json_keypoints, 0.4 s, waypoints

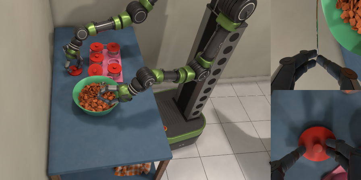R 756 -135 807, 0 0 -100, -87 -50 0, 40, tips 0 -29 145, 12 28 146, -12 28 146. L 696 240 959, 95 -26 -18, -5 43 -90, 0, tips 0 9 144, 12 -5 146, -12 -5 146. Base. Camera 886 944 1839, -31 -59 -75, -93 35 11
{"right": {"points": [756.5, -135.2, 927.5, 782.2, -119.9, 807.5, 730.4, -149.8, 807.5], "thumb": [0.0, -29.0, 145.2], "index": [11.5, 28.2, 146.2], "middle": [-11.5, 27.7, 146.3]}, "left": {"points": [582.2, 271.4, 979.7, 695.6, 244.2, 949.5, 696.5, 235.5, 967.5], "thumb": [0.0, 8.7, 144.0], "index": [11.5, -4.5, 145.6], "middle": [-11.5, -5.2, 145.6]}, "base": [0.0, 0.0, 0.000]}

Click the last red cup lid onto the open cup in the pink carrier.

{"right": {"points": [756.3, -135.2, 925.6, 778.6, -121.8, 805.6, 733.6, -147.8, 805.6], "thumb": [0.0, -24.9, 145.2], "index": [11.5, 24.2, 146.1], "middle": [-11.5, 23.6, 146.2]}, "left": {"points": [582.1, 271.4, 979.8, 695.5, 244.1, 949.6, 696.4, 235.5, 967.6], "thumb": [0.0, -15.5, 130.3], "index": [11.5, 16.6, 133.5], "middle": [-11.5, 18.5, 130.9]}}
